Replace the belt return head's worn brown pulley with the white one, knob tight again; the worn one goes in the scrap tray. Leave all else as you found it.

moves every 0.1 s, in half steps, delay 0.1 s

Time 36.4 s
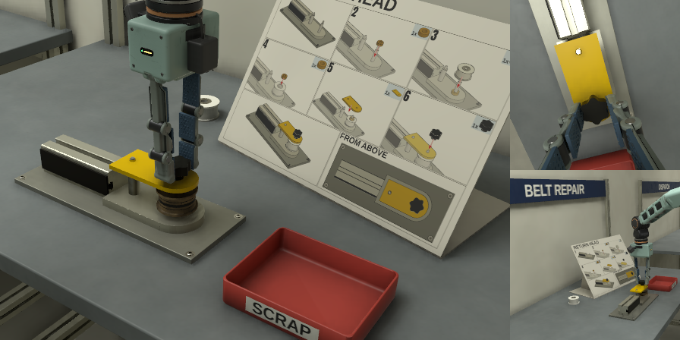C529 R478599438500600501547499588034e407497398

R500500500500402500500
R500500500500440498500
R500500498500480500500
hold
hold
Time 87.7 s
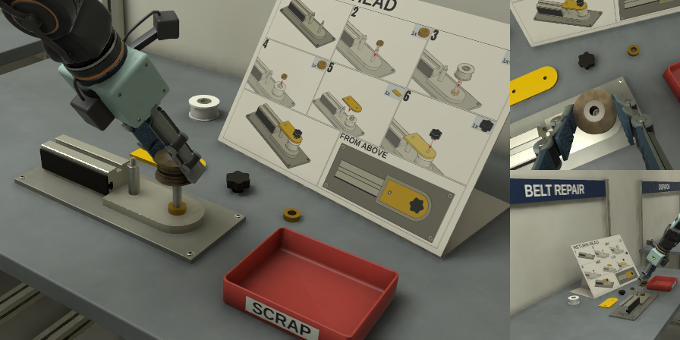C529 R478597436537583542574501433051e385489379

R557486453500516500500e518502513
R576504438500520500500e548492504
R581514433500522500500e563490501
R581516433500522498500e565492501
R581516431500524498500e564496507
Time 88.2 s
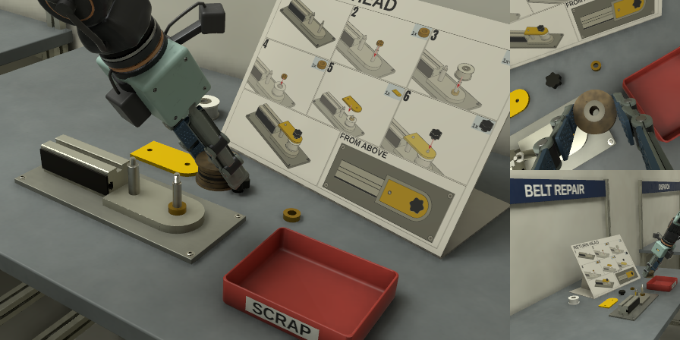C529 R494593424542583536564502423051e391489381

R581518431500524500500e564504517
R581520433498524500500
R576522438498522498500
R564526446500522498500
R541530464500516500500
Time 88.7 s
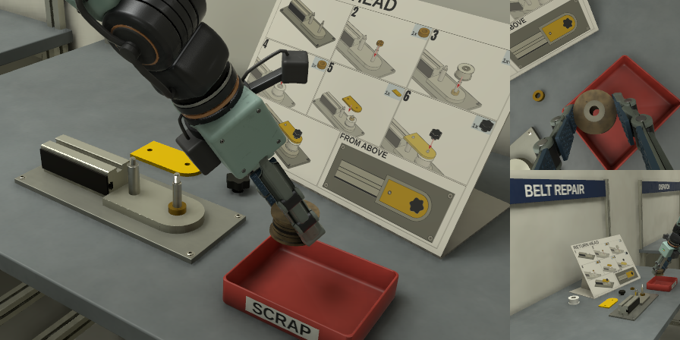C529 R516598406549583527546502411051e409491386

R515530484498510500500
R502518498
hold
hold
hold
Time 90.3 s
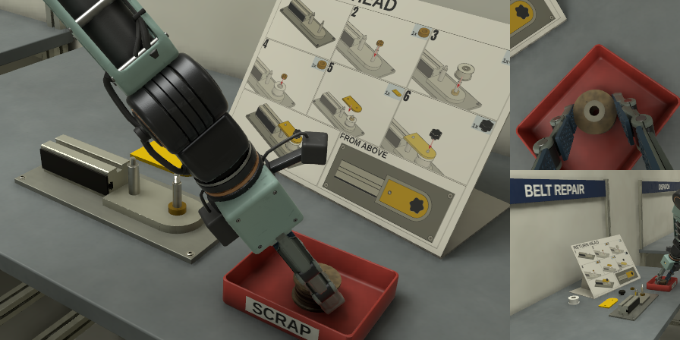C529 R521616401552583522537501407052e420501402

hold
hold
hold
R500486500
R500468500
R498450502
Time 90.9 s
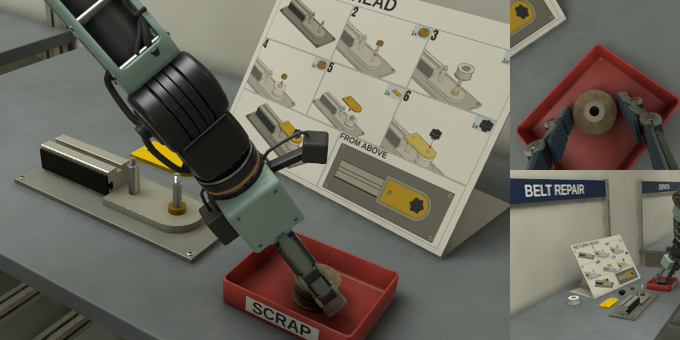C529 R521615401551583521537501407064e419500401

R497440508502500500508
R489446527502498500500
R477458551500494500500
R464478577498492500500
R457494594500492498500
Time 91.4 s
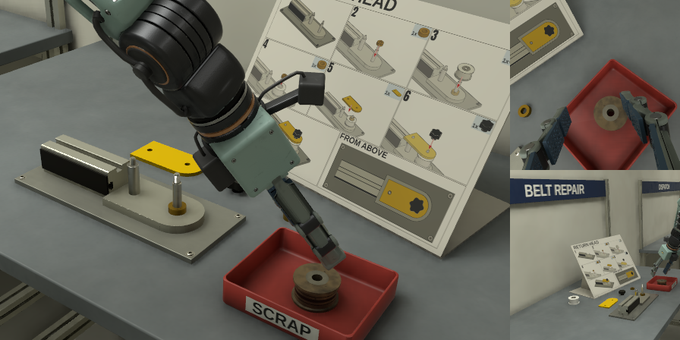C529 R518601407551583523539502408072e409496397

R454502602500492498500
R452502599500490500500
R452502601502488500500
R451502603502490500500
R452502599500490500500
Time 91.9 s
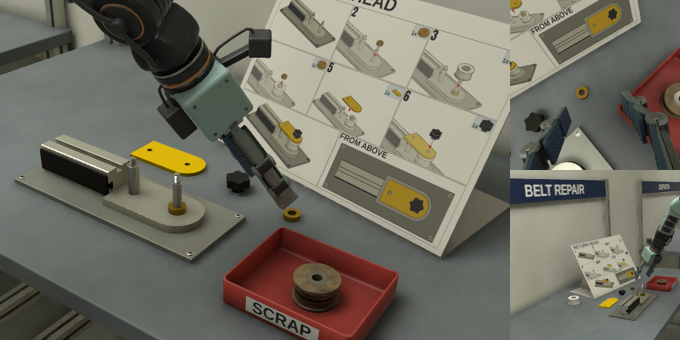C529 R505601434549583528547502412072e395501404

R452502601500490498500
R452502599502490498500
R451502603502490500500
R454502602502490500500
R452502601502490500500
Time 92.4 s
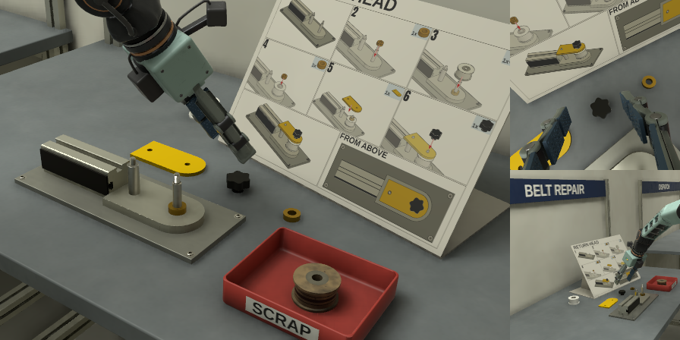C529 R491601461547582532554502416072e383509412

R452500599502490498500
R452500601500488498500
R452502601500488500500
R454502602502490500500
R466500604502490498500
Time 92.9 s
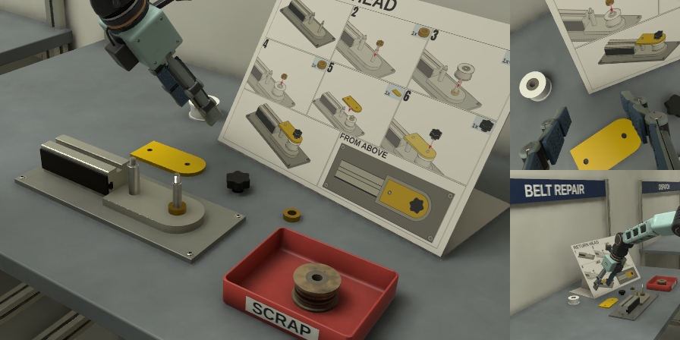C529 R478602489544582536562502422072e376520419

R479502606502490498500
R505508598502490500500
R525512588502490500500
R528518558502492500500
R518522527502494498500
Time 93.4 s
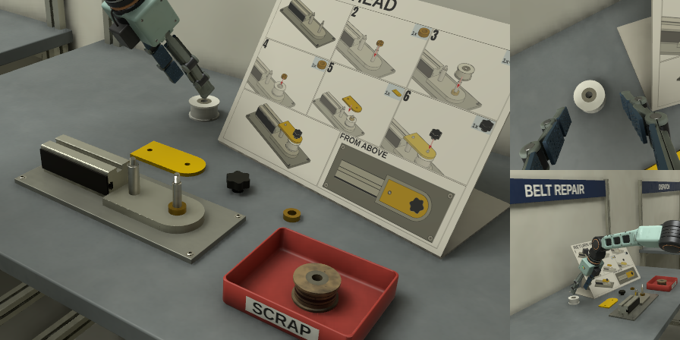C529 R475604516541582540568502427072e382533429

R509516508
R504506501502498500500
hold
R500498500
R500502500
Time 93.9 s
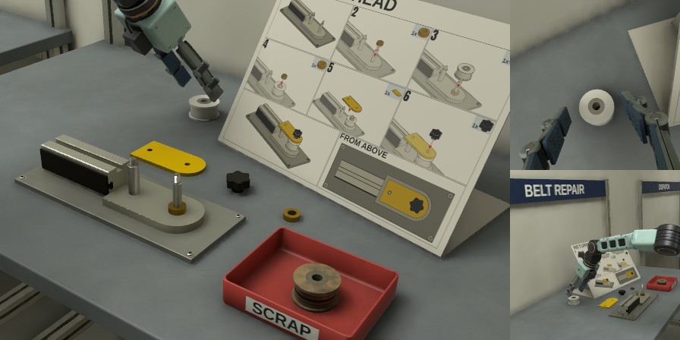C529 R477607519540582542570502429072e386535431

R504512503
R507524505
R508536510
R508542510
R507536507502500498500
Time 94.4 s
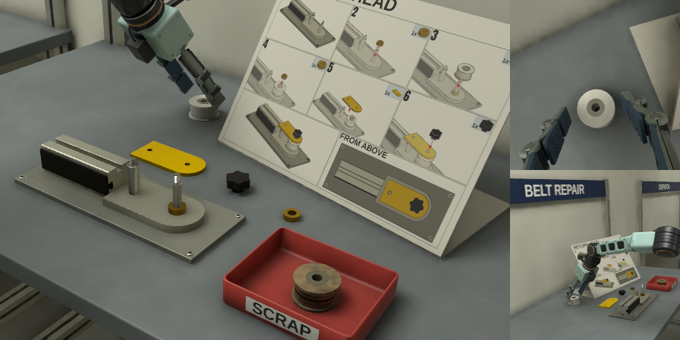C529 R478612521540582542570502429072e388538433

R505526505
R504512503
hold
hold
R500498500500498500460
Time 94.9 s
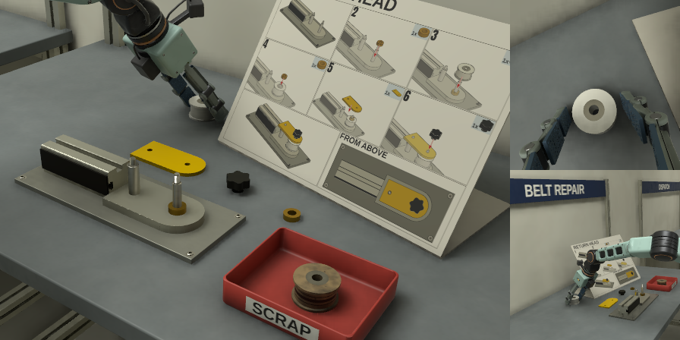C529 R479618522540581542570502429072e389541434

R500500500500500500460
R500500500500500500460
R498500502500500500460
R500500500500500500460
R500500500500500500490
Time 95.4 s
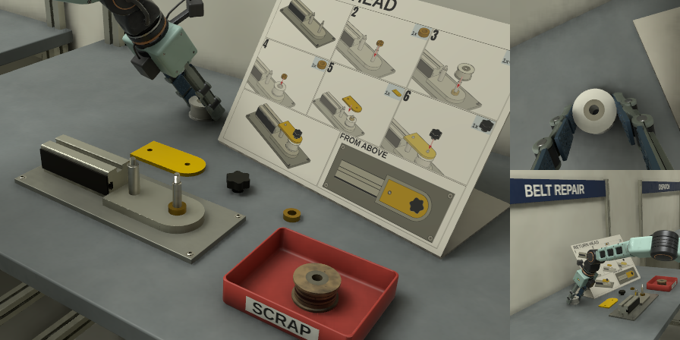C529 R479618522540581543571502429052e389541434

R500500500500500500490
R500500500500500500490
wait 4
R500486498
R497470493
R488458476
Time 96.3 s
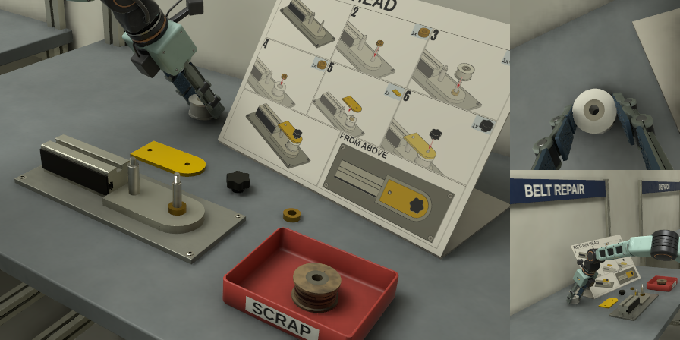C529 R479616522540581543571502429051e388540434

R477456455
R463466433500498500500
R457478411e444438448
R461484400
R469484397498500502500
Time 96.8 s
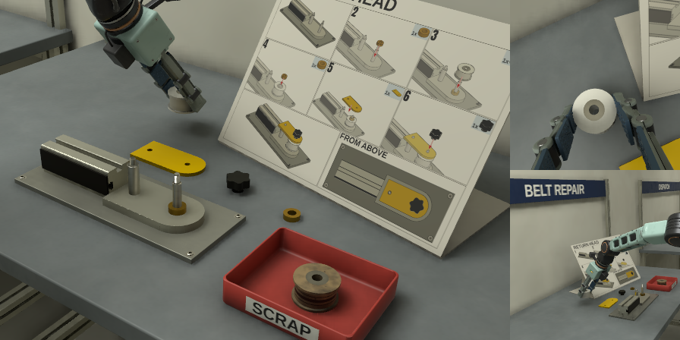C529 R471607505540580544572503430051e378526424

R484480396498498502500
R496478394
R508476394
R517474393498498500500
R521474394
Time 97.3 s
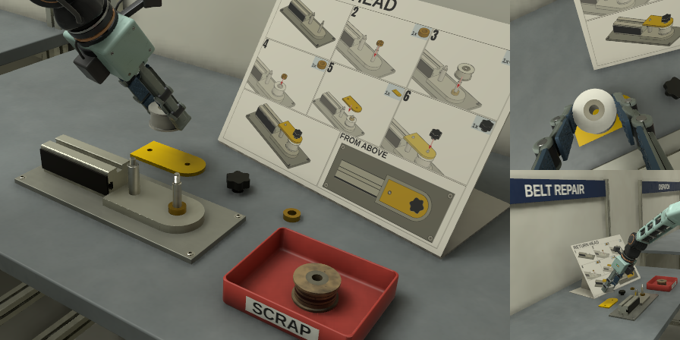C529 R469601476539580544573502431051e375507405

R523474392
R523474394500500500500
R523476394e520460420
R522480400498498500500e512472433
R517488412e510480445
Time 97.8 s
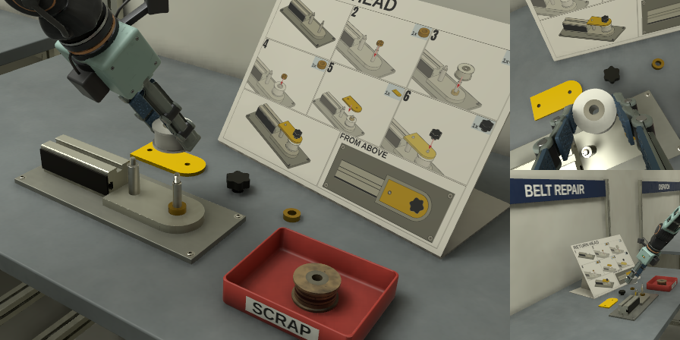C529 R475594447539580545574502432051e383491382

R512506441e519484463
R507520473e530488477
R505516493e520496491
R502504498500500500500e506500499
Re497502504
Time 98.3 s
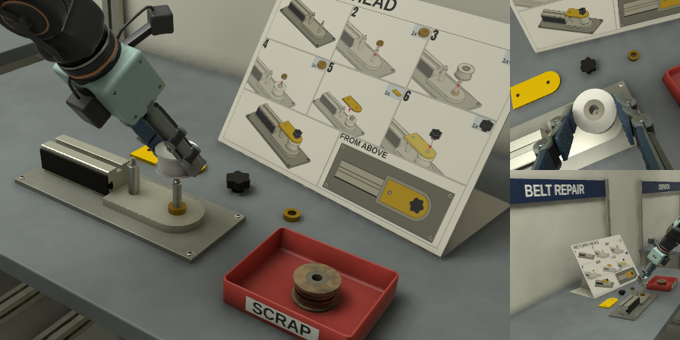C529 R478596437539580545574502433051e389487371

hold
R500500500
R500504500
R500510500498500498500
R502516500
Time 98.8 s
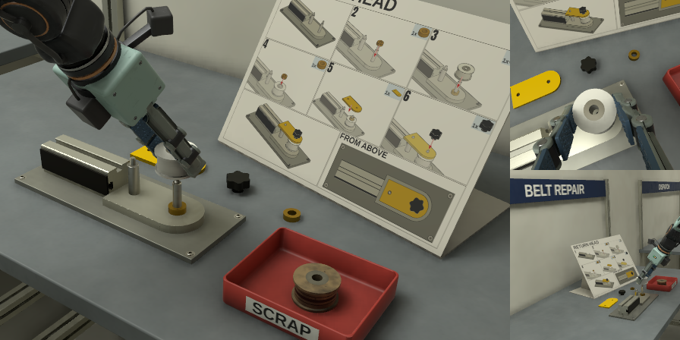C529 R477597437539580545574501433051e389487372

R502518500
R500520498
R498520500
R500518500
R500514500
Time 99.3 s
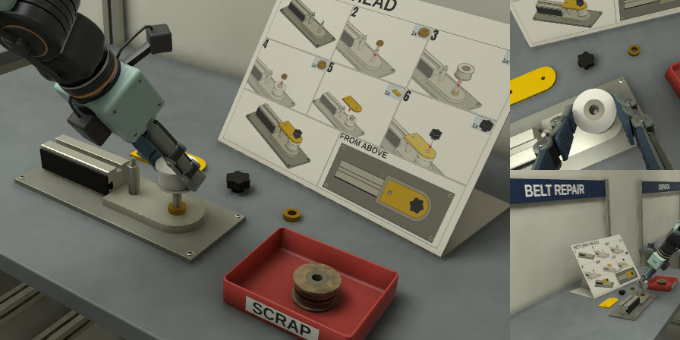C529 R478602436540580544574500433051e398485367

R500508500
R500502500500500502500
hold
hold
R502510500
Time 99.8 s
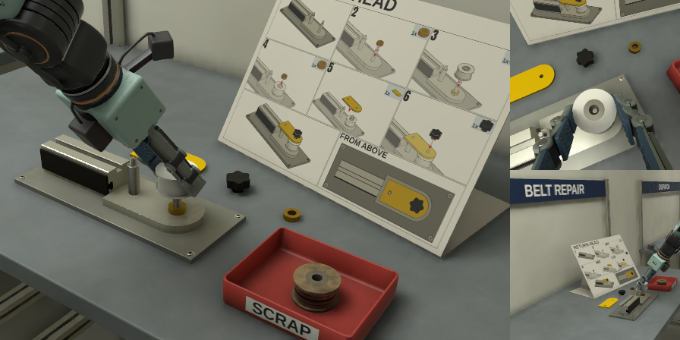C529 R478603436539581544574501433051e401485367

R500518500
R500522500
R500526500
R500524500
R500516500
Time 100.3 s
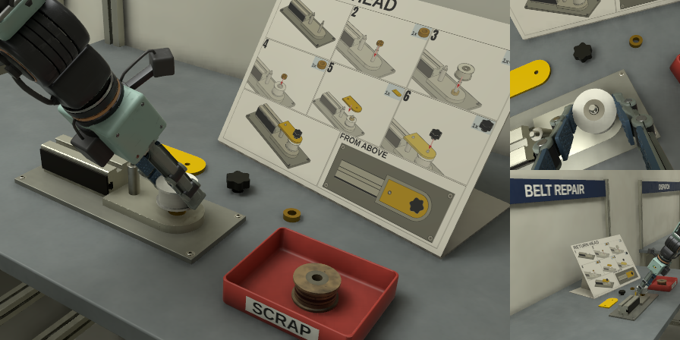C529 R478609436539581544574501433051e403486371

R500508500
R500504500500500500513
R500502500500500500500
hold
hold
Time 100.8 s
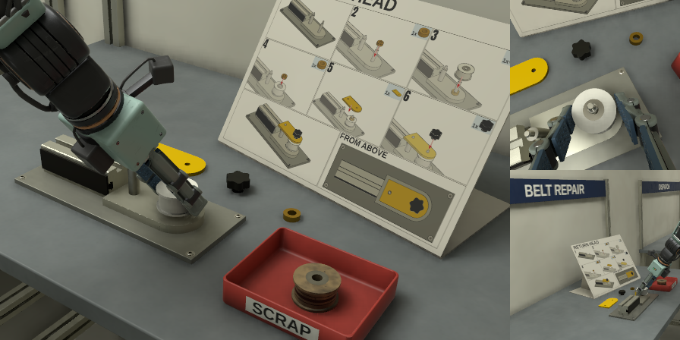C529 R478610436539581544574501433063e401487376

hold
hold
R500486500
R500472500
R500466498
R500472500
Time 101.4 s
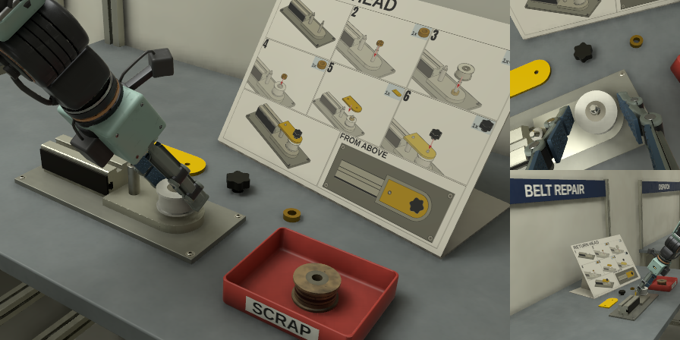C529 R478607436539581544574501433064e404485369

R500474502e482498487
R500476502e474500496
R502474498500500500478e467500502
R508466499500502500500e453504516
R518454503e447508527
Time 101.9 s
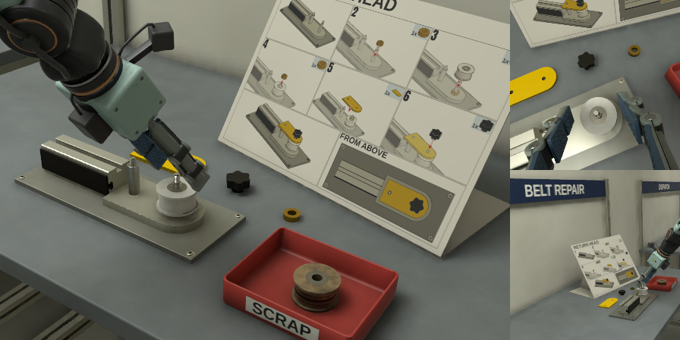C529 R478600437539581544574501433064e400485364

R532468504498504500500e482506523
R540494503498506500500e528500513
R546510504500506502500e544500514
R544510506500506500500e534506528
R546512506500506500500e520512548
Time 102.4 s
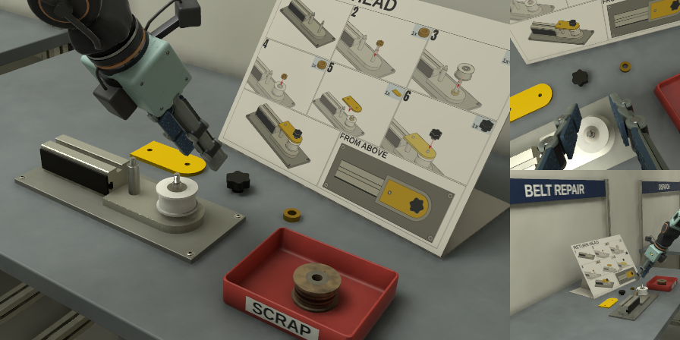C529 R486595438540581542572501430042e399485370

R560518506500508502500e516522580
R578524508500508502500e523536601
R585530511498510502500e537544600
R585534511498512502500e548546588
R566536507500510500500e544540564
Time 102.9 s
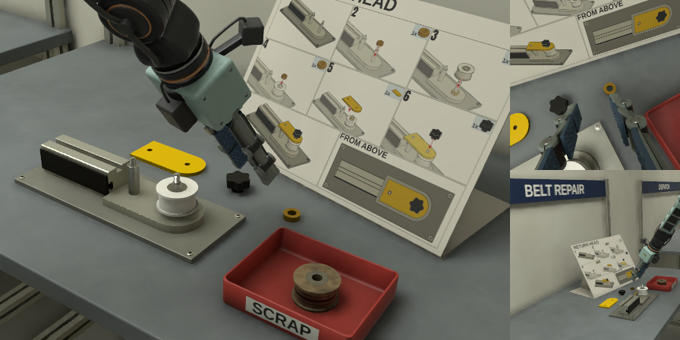C529 R504601440542583538566501425042e406493392

R537534507500506500500e527532545
R513520504500504498500e507520528
hold
hold
hold
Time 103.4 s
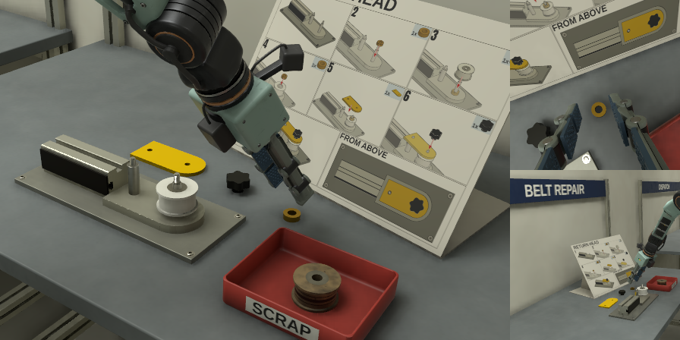C529 R514608442543583535562501421042e412501404

R500502500
R502512502
R506522503e506518523
R509532506500500502500e506530538
R509538508e507536542
